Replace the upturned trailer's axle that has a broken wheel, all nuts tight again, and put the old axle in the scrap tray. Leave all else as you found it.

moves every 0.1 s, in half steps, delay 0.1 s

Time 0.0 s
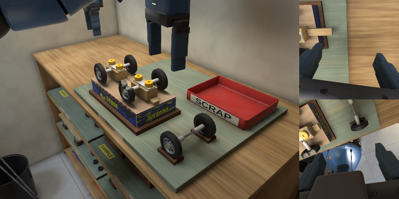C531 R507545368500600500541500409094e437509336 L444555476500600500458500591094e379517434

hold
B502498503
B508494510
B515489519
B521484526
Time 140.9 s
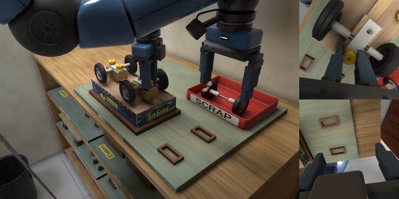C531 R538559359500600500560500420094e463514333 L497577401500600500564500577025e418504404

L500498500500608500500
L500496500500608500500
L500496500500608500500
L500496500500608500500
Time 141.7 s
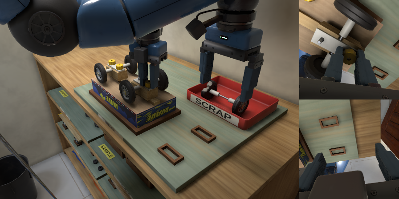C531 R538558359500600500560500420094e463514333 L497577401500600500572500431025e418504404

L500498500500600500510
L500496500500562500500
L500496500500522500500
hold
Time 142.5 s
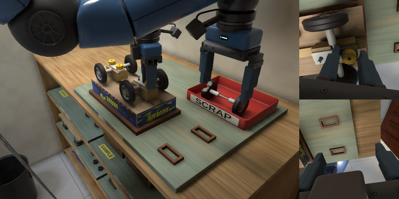C531 R538559359500600500560500420094e463514333 L497576401500600500543500410035e418505404

L498500499500400500500
L500500500500400500500
L500498500500402500500
L500498500500400500500
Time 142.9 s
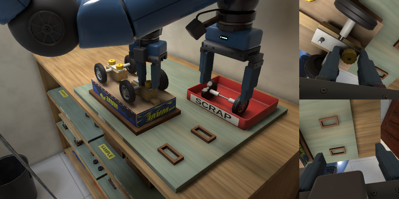C531 R538559359500600500560500420094e463514333 L497576401500600500593500464035e418505404

L498500499500400500500
L500500500500400500500
L500500500500400500500
L500498500500400500500
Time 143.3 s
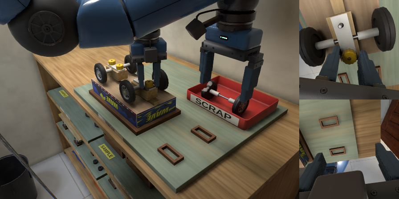C531 R538559359500600500560500420094e463514333 L497576401500600500592500538035e418505404

L498498499500400500500
L498500499500400500500
L500500500500402500500
L500498500500400500500
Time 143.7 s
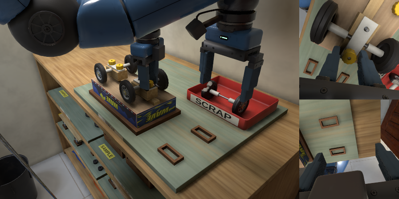C531 R538559359500600500560500420094e463514333 L497577401500600500540500592035e418505404

L500498500500400500500
L500500500500400500500
L500500500499400497500
L500500500499400497500
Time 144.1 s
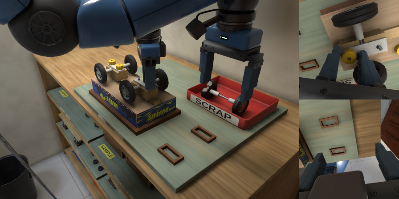C531 R538559359500600500560500420094e463514333 L497576401500600500466500594035e418505404

L497500501500400500500
L498498499500400500500
L500498500500408500500
L500500500500444500500
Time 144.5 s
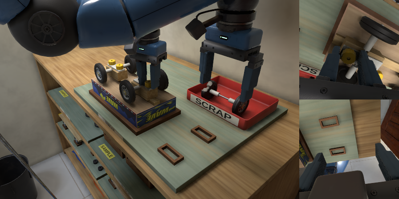C531 R538559359500600500560500420094e463514333 L497576401500600500411500545035e418505404

L500500500500480500500
hold
L500498500500500500479
hold
hold
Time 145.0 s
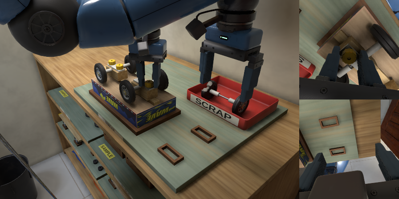C531 R538559359500600500560500420094e463514333 L497576401500600501404500529035e418505404

hold
hold
hold
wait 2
L500500500500546500500
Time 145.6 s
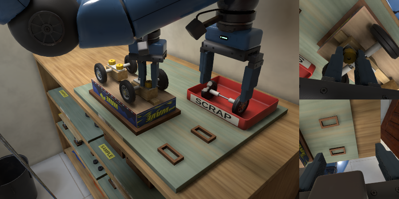C531 R538559359500600500560500420094e463514333 L497576401500600501404500529024e418505404

L500500500500592500500
L500500500500608500500
L500500500500608500500
L500500500500608500500
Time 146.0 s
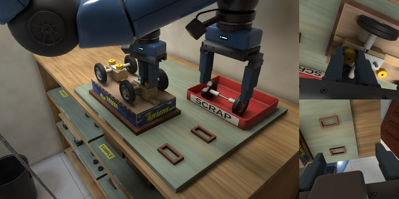C531 R538559359500600500560500420094e463514333 L497576401500600500442500581024e418505404

L500500500500608500500
L500500500500608500500
L500500500502604501500
L500500500502578501500
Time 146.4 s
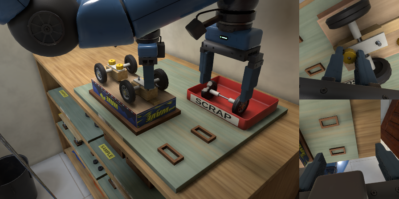C531 R538559359500600500560500420094e463514333 L497576401501600500520500598024e418505404

L500500500500552500500
L500500500500540500500
L500500500500536500500
L500500500500536500500
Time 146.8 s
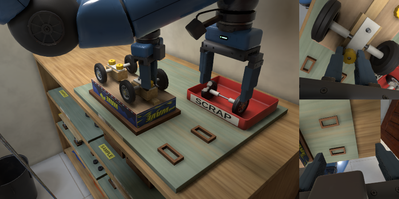C531 R538559359500600500560500420094e463514333 L497576401500600500557500582024e418505404

L500500500500536500500
L500500500500536500500
L500500500500534500500
L500500500502526501500
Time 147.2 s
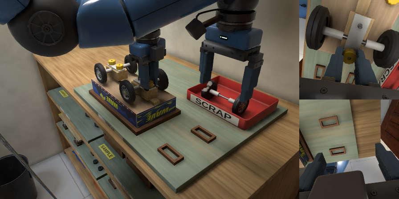C531 R538558359500600500560500420094e463514333 L497576401500600500577500564024e418505404

L500500500500498500500
hold
hold
hold
